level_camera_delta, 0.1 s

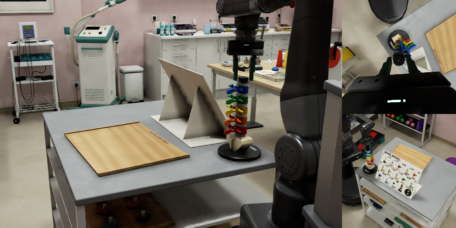R 238 255 1276, 0 100 0, -100 0 1, 40. Base. Camera 528, 0 29 96, 100 0 0

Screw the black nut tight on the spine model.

R501500500500500500460
